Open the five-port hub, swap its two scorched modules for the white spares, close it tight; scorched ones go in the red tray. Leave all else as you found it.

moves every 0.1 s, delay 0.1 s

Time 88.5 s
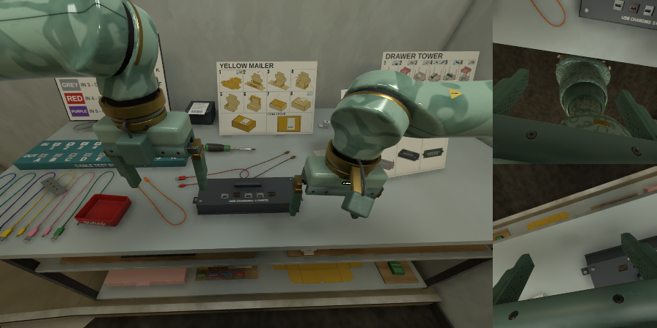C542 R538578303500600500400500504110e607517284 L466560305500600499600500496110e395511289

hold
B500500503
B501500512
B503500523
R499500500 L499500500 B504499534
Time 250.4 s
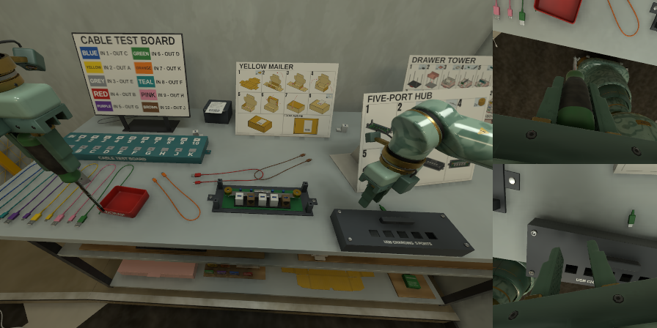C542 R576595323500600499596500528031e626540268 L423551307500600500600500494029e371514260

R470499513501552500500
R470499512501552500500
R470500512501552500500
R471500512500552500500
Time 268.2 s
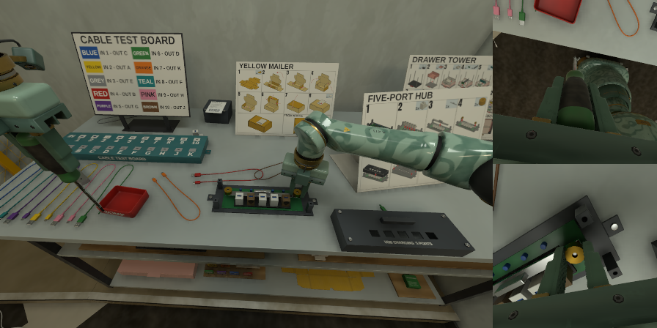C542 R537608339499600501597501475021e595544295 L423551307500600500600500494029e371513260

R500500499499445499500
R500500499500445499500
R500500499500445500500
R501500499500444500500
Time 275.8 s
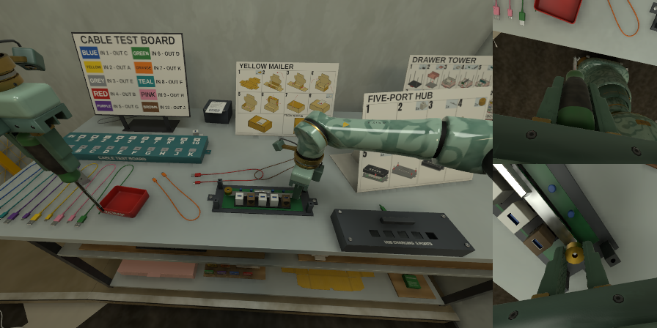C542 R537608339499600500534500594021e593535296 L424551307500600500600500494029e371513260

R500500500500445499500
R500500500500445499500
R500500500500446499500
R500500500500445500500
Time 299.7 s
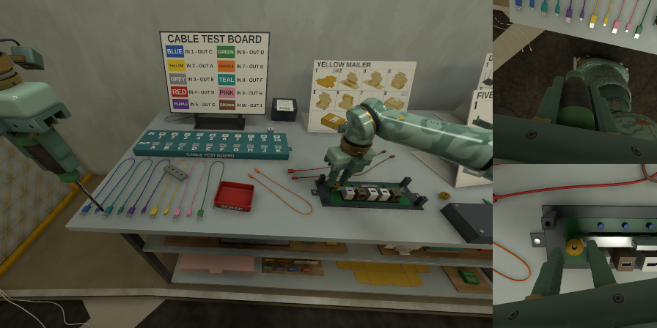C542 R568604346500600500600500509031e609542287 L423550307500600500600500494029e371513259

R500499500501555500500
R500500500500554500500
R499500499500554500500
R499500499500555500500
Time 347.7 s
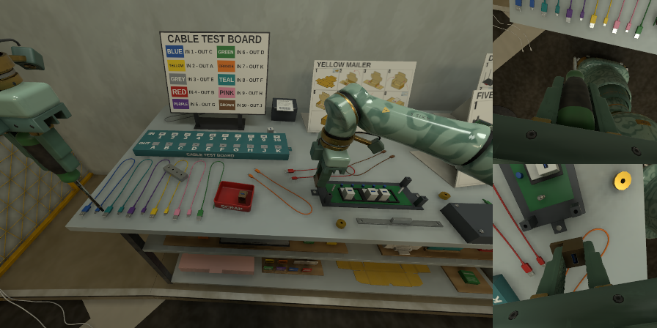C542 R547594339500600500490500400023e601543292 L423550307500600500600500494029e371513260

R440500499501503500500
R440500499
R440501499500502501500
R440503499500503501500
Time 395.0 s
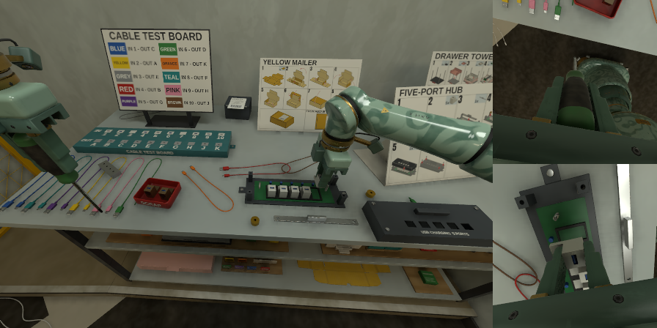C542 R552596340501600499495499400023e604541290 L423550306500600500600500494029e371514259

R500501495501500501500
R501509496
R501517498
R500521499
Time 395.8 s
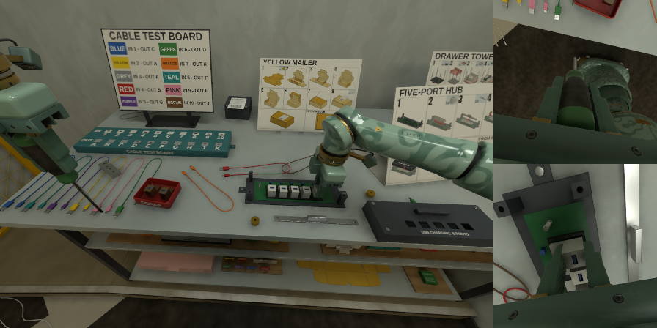C542 R552606339500600500495500400023e605547289 L423550306500600500600500494029e371514259

hold
R500500500
R500501500
R501505499
R501507499500501500500
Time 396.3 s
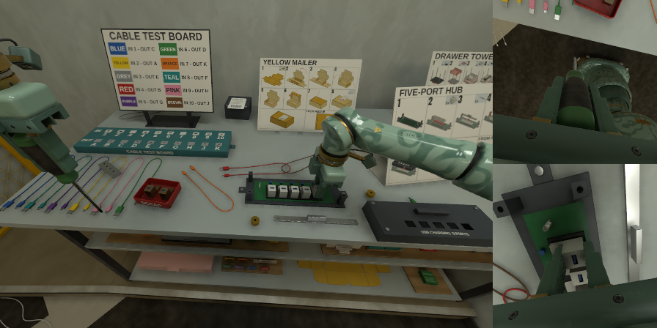C542 R552606339500600500495500400023e604547289 L423550306500600500600500494029e371514259

R500505500
hold
hold
hold
R500500499500500500517
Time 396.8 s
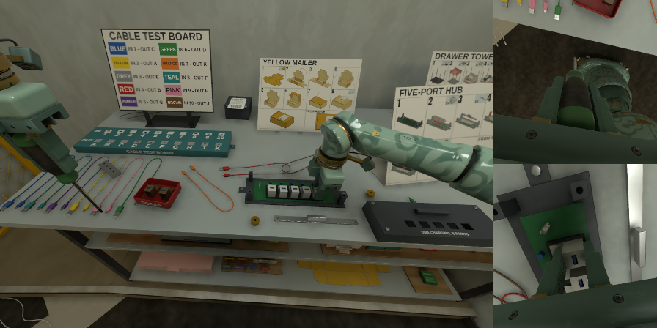C542 R552608339500600500494500400023e604548289 L423550306500600500600500494029e371514259

hold
hold
R500499500
R500490500
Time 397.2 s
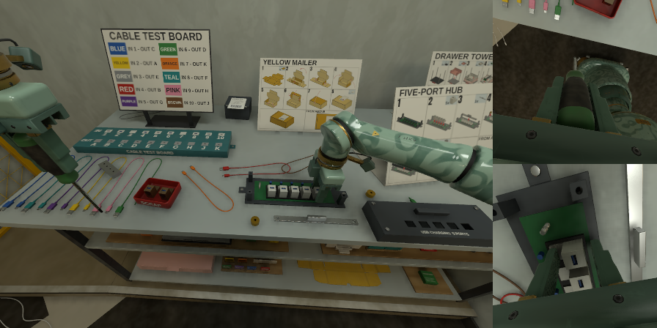C542 R552608339500600500494500400040e604549289 L423550306500600500600500494029e371514259

R500475500
R500470496500488500511
R497476488500467500500
R495486481500454500512
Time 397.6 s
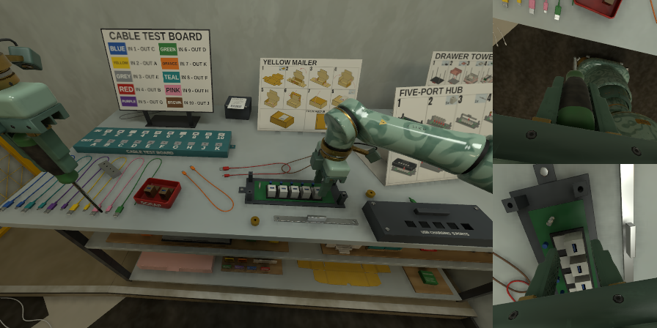C542 R552600339500600500502500400050e605544289 L423550306500600500600500494029e371514259

R494493477499449500500
R494498476499449500500
R493500476500450500500
R494504476500450500500
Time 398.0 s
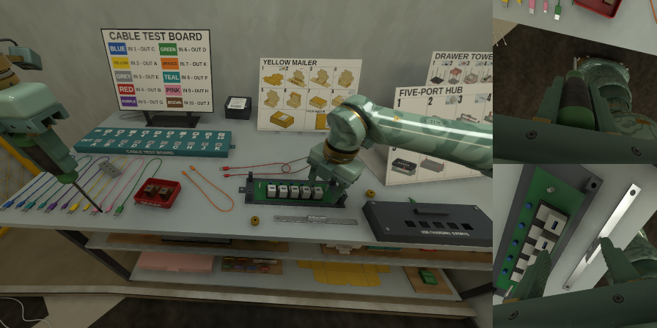C542 R550596329500600500570500428062e608538287 L423550306500600500600500494029e371514259

R495510479500449500500
R497511486499461500500
R498506494499482500500
R499502498500496500500
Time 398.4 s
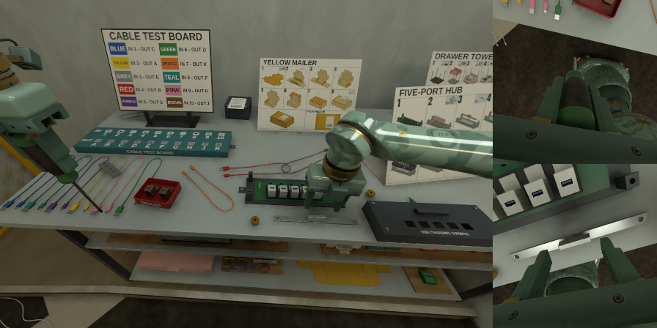C542 R548600321500600500600500491062e610537285 L423550306500600500600500494029e371514259

hold
hold
hold
R500516500
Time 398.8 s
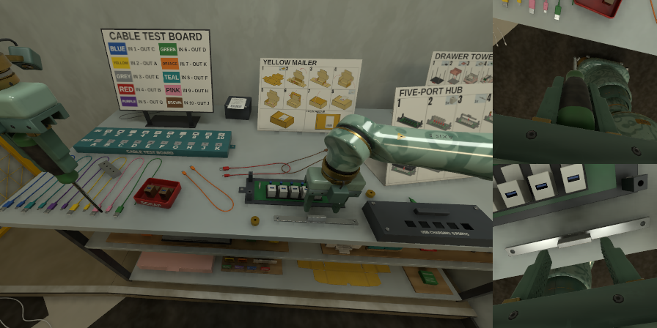C542 R547600320500600500600500495062e610537285 L423550306500600500600500494029e371514259

R499530499
R499526499
R500514499
R500506499
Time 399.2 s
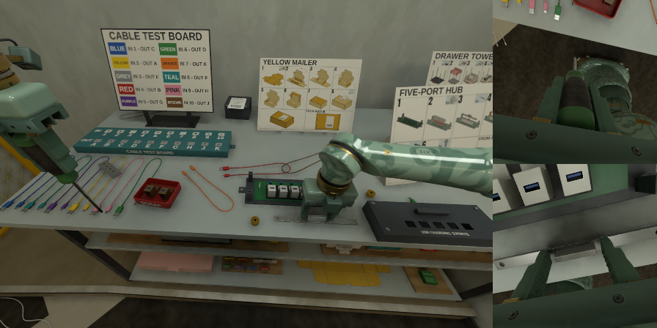C542 R547610320500600500600500495062e609542286 L423550306500600500600500494029e371514259

hold
R500500500
R500500499500500501460
R500500499500500501460
R500499499500500500460
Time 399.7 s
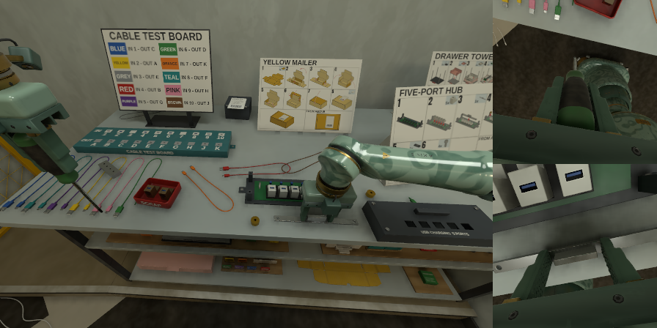C542 R547611320500600500600500495058e610543286 L423550306500600500600500494029e371514259

R500499500500500500490
R500498500500500500490
R500494499500500500490
R500489499
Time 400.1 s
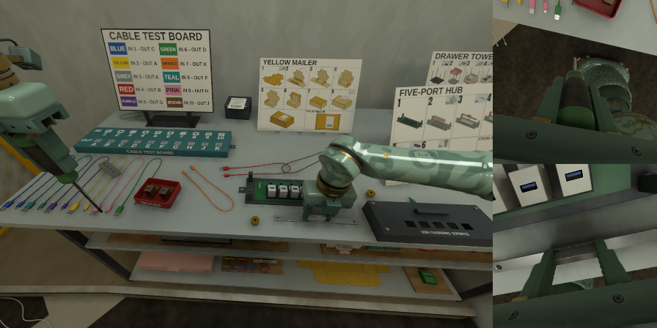C542 R547611320499600500600501495049e610543286 L423550306500600500600500494029e371514259

hold
R500497500
hold
hold
hold
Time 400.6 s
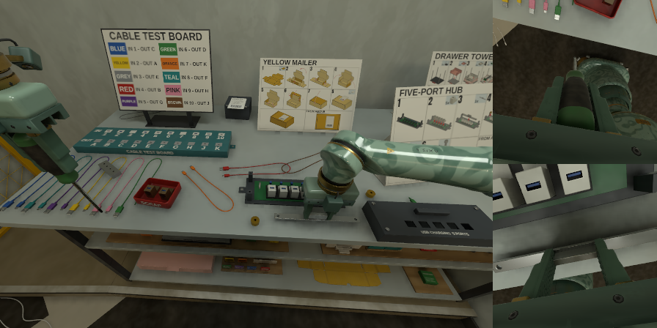C542 R547608320499600500600501495049e610542286 L423550306500600500600500494029e371514259

hold
R501479500
R499461502
R493464515
R487476530
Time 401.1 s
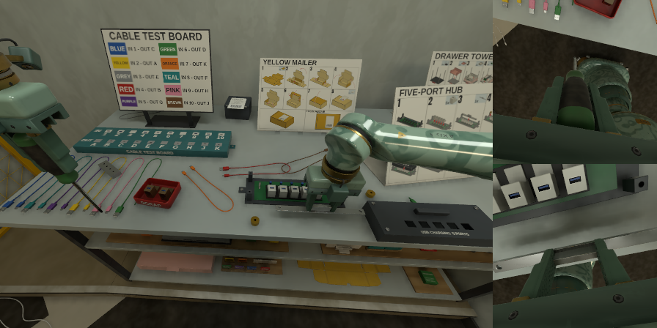C542 R546598322499600501600501495049e610537286 L423550306500600500600500494029e370514259

R483488540
R482497543
R483507541
R485515535
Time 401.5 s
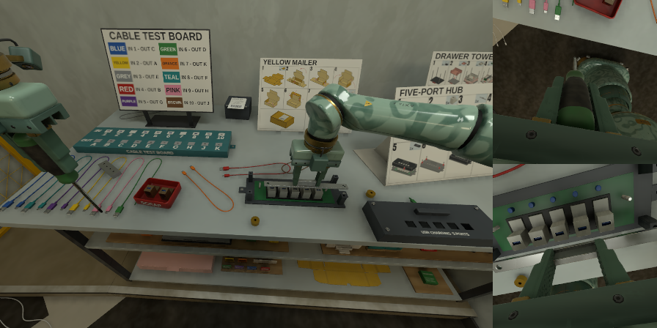C542 R539594339499600499600501495049e598533293 L423550306500600500600500494029e371514259

R491515521
R497510507
R500504500
hold
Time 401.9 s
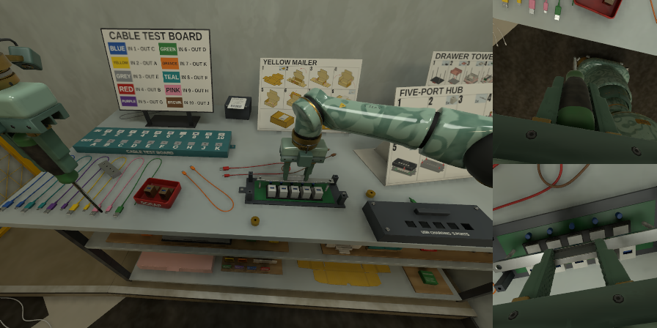C542 R536599347499600500600501495049e589537298 L423550306500600500600500494029e371514259

hold
hold
R500505499501500499500
R499510499503500499500
R499511499
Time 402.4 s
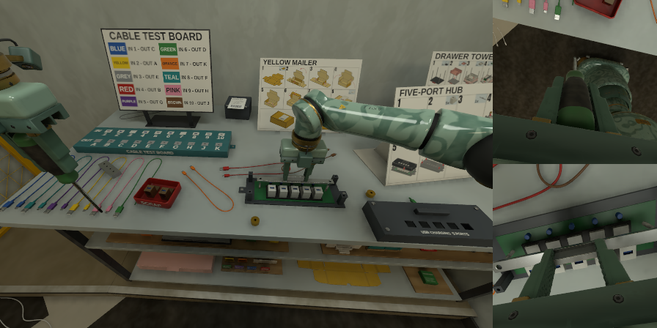C542 R536600347500600501600500495049e589537298 L423550306500600500600500494029e371514259

R500508499
R500504500
R500501500
hold
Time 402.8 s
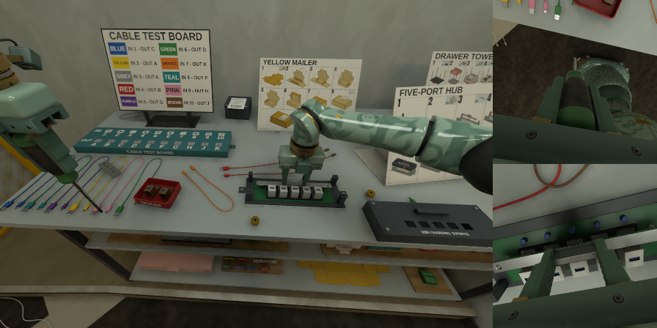C542 R535604347500600503600500495049e589540298 L423550306500600500600500494029e371514259

hold
R501502499
R500506499
R500507499
R500506500
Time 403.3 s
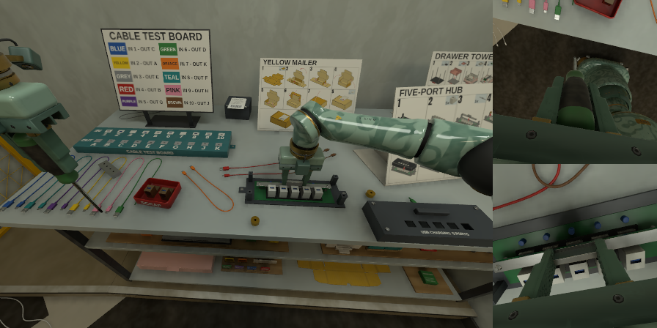C542 R535606346500600503600500495049e589540298 L423550306500600500600500494029e371514259

R500503500
hold
hold
R501501499500500500513
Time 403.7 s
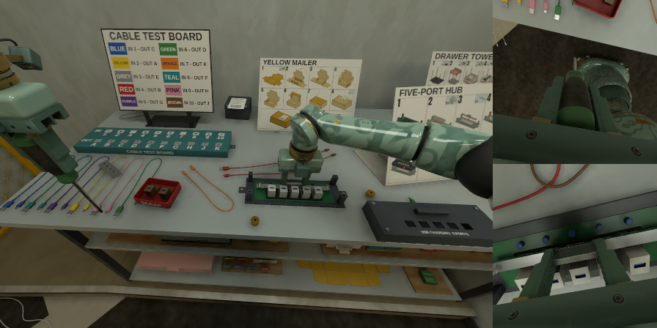C542 R535607347500600503600501495049e589542298 L423550306500600500600500494029e371514259

hold
hold
hold
R500491500
R500477500
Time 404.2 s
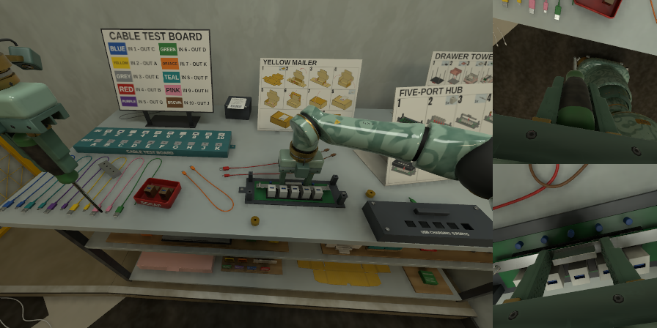C542 R536608346499600503600501495062e589542298 L423550306500600500600500494029e371514259

R492470493500493500486
R479475480499482499500
R469484471499474499473
R465492467499472499500
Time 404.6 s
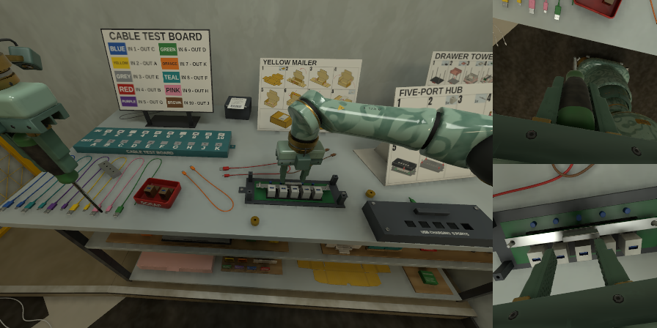C542 R531597343500600502600500508048e589535298 L423550306500600500600500494029e370514259

R464497466499472500500
R464500466499472500500
R464505467499472500500
R466512468499472500500
